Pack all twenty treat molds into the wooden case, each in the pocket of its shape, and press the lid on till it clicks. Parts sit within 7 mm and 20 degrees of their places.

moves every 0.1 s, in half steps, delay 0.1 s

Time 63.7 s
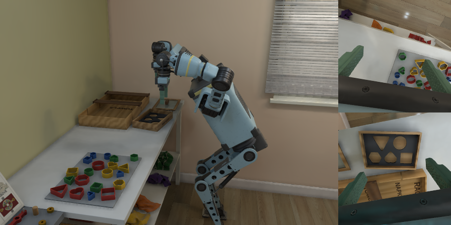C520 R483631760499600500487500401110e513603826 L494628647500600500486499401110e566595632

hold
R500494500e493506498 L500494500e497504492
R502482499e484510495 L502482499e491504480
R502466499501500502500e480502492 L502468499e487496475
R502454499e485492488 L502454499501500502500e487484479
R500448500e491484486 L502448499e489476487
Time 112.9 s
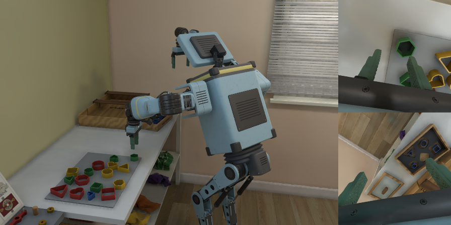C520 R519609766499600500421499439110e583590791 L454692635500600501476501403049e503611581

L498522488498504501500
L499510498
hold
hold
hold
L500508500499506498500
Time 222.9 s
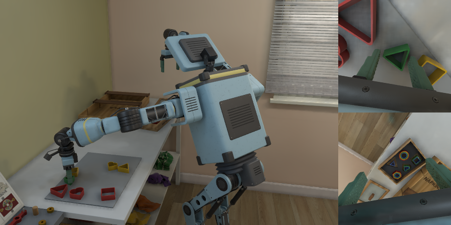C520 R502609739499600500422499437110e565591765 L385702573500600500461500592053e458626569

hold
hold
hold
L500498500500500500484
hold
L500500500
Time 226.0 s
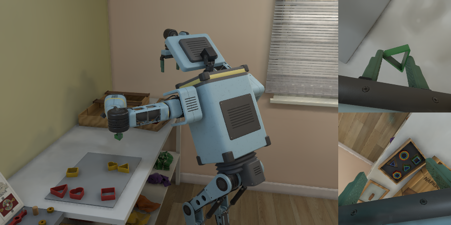C520 R502609739499600500422500437110e565590765 L431687664500600500472500596042e442633588

L551500595e462528601
L551500595500504500500e469526603
L549502595e476526605
L549502595502504499500
L551500595502504499500
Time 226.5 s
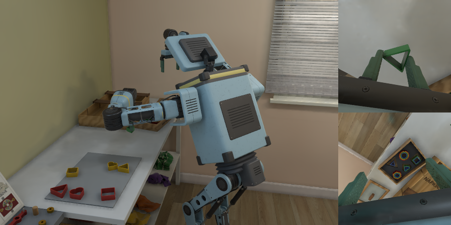C520 R502609739499600500422500437110e565591765 L444687691500600499475501597042e432642616

L550500593500504500500
L551500595
L551500595501504502500
L551500597
L551500595502504499500e530498602
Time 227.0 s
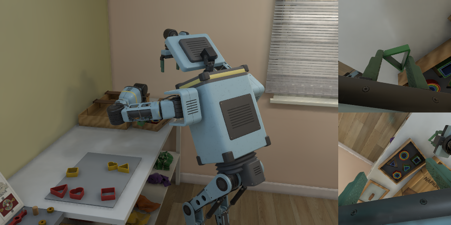C520 R502609739499600500422500437110e565591764 L458687717500600499479501598042e432647646

L549500595502504499500e535494598
L548500594e543496595
L551500595502504499500e548496594
L551500595e556494591
L551502595501504502500e563492587
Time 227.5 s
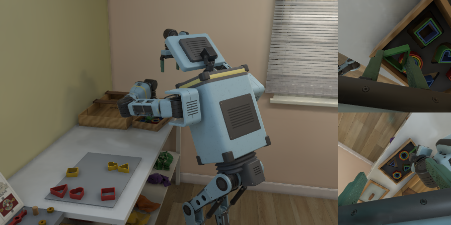C520 R502609739499600500422500437110e565590765 L471687743500600500482500598042e443646674

L549502595503504501500e568486583
L547508590502504499500
L541512579
L532516563503502501500
L519520538
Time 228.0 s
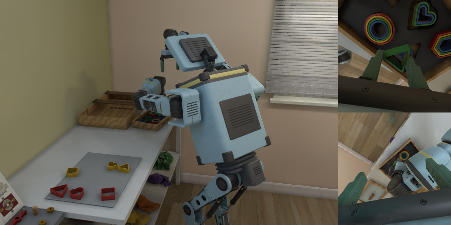C520 R502609739499600500422500437110e565590765 L484689769500600500485501599042e462643696

L509518520502502499500
hold
hold
hold
L500506500
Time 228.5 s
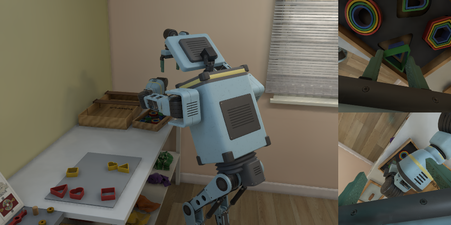C520 R502609739499600500422500437110e565590765 L487692774500600501486500599042e467644700

L500514500
L500516500500498500500
L500512500
L500512500
L500512500
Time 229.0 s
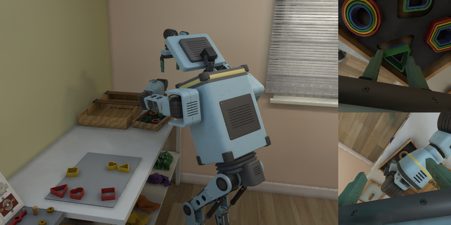C520 R502609739499600500422499437110e565591765 L487695774500600501485500599042e468646700

L500516500
L500520500
L500522500
L500520500
L500514500
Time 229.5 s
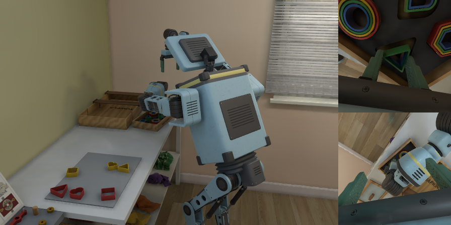C520 R502609739499600500422499437110e565591765 L487700774500600500485500599042e468648699

hold
hold
L500502500500502500515
hold
hold
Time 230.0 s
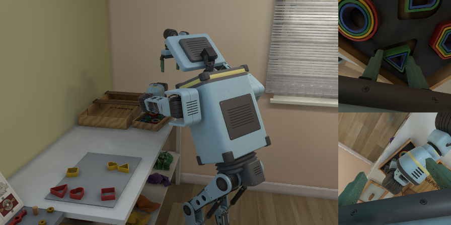C520 R502609739499600500422499437110e565590765 L487701774500600500486500599049e468649699

hold
L500490500
L500478500
L499462496500498500500
L496448489
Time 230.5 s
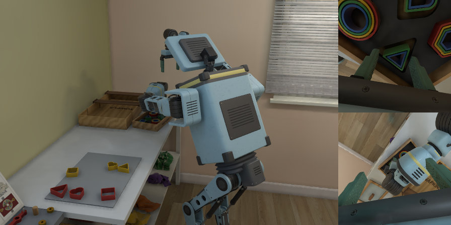C520 R502609739499600500422499437110e565590765 L487699774500600500486500599057e468648699

L487446467500498500500e461476477
L475460437500496500500e436486454
L466474412500494500500
L463488403499494498500
L461496397497496499500
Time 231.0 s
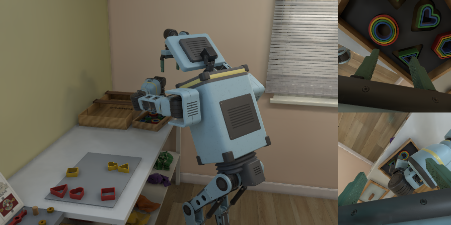C520 R502609739499600500422499437110e565590765 L483688761500600501483499599057e455644690

L461500397497496499500
L462500399497494499500
L462502399498494501500
L461502397498496501500e454500401
L461500397499496498500e459496398
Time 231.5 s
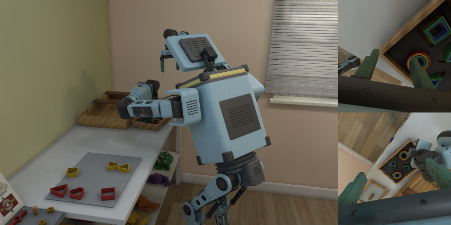C520 R502609739499600500422499437110e565590765 L472687734500600501478499598057e439648666

L464502398499494498500e467496395
L461502397498494501500
L461500397498496501500
L462500399497496499500
L462500399499494498500
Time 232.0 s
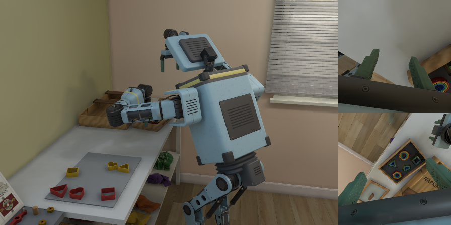C520 R502609739499600500422499437110e565591765 L462687705500600501474499596057e431646636

L462500399500494500500
L462500399498496501500
L463500401498496501500
L462500399500494500500
L463500401499494498500
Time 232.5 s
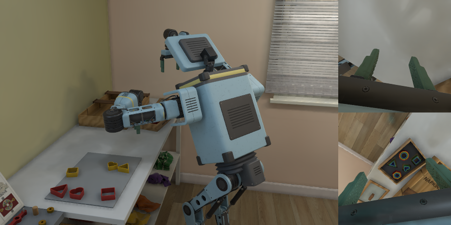C520 R502609739499600500422499437110e565591765 L452687677500600500469500595057e435639602

L462500399
L460500400498496501500
L462500399498494501500e575454409
L463498401500494500500e579458421
L462500399500494500500
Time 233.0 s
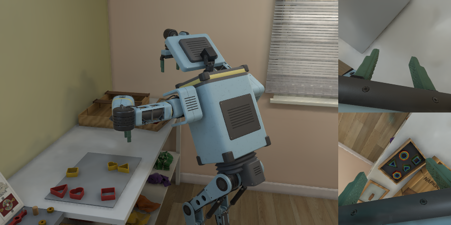C520 R502609739499600500422499437110e565591765 L442687649500600500465500594057e453626573

L462502399498494501500
L462504399
L463508401500496500500e566478463
L464518406500494500500e552488474
L468530418500494500500e537494483
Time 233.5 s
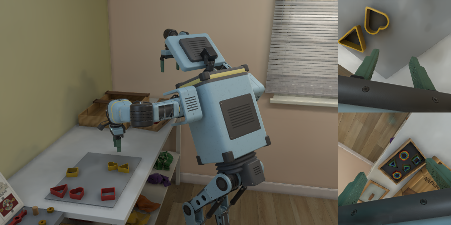C520 R502609739499600500422499437110e565590765 L432688621501600500460500592057e474616559

L478534440498496501500
L487532468
L496524489499498503500
L499512498
L500502500500500500500
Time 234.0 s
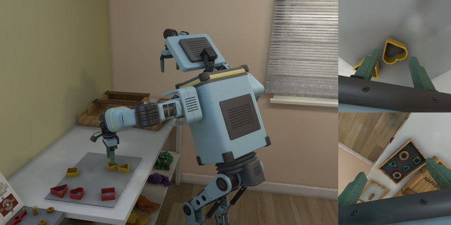C520 R502609739499600500422499437110e565591764 L427696608500600500457500590057e479615557

hold
hold
L499508503500506500500
L499518504500510500500
L499524504500508500500
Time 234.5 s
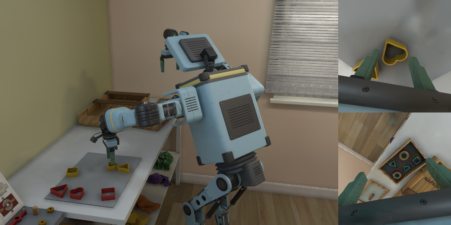C520 R502609739499600500422499437110e565591764 L427697608500600500459500591057e478615557

L501524502
L500520500
L500516500
hold
hold
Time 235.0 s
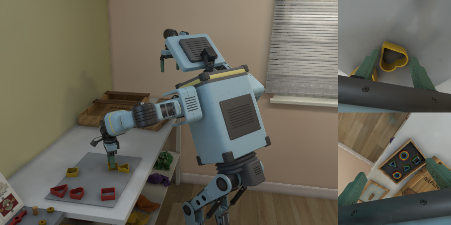C520 R502609739499600500422499437110e565591765 L427703608500600500462500592057e476616558

hold
L499500498500500500486
hold
L500500500
hold
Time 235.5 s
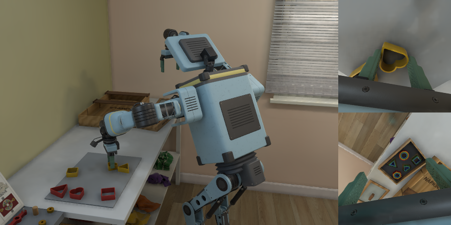C520 R502609739499600500422499437110e565591765 L427703608500600500462500592049e476616558

L500492500
L500478500e509502495
L501460504500498500500e513500494
L502444512500494500500e513494494
L507442534500486500500e500496500
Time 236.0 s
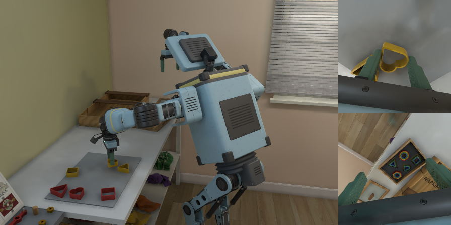C520 R502609738499600500422500437110e565591765 L427697609500600500461500592049e478616557

L515452564500476500500
L520470590500472500500
L522484602500472500500
L524494604499472498500
L525500606501470497500
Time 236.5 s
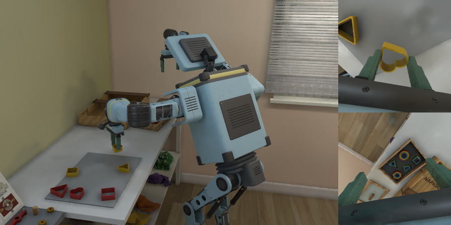C520 R502609739499600500422500437110e565591765 L432687630500600500441500581049e469617562

L525502607502470499500
L525500607500470500500
L525500606500472500500
L525502606500472500500
L523502606500470500500
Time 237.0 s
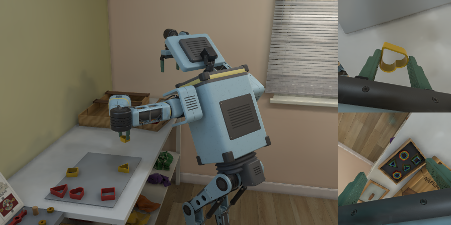C520 R502609739499600500422500437110e565590764 L438687659500600500421500562049e447629580

L524500608500470500500e445544607
L525500606501470502500e457538611
L525498606501470502500e467536615
L527502605500472500500
L525500606502472499500
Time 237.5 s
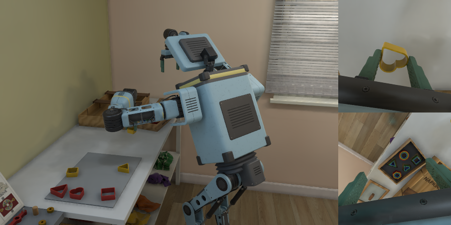C520 R502609739499600500422500437110e565590765 L444687688500600499407500537049e433642610

L525500606502470499500
L524502604500472500500
L525502606501472502500
L525500606501472502500
L525500606500472500500e524498604
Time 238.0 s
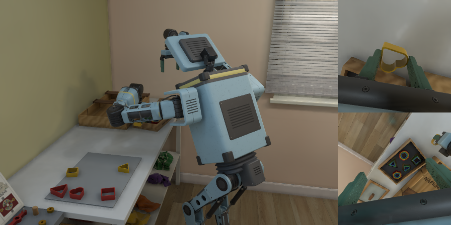C520 R502609739499600500422500437110e565590765 L451687718500600500401500511049e432648642

L525500606502472499500
L523500606503470501500
L523500606501470502500
L524502604501472502500
L525504606503472501500
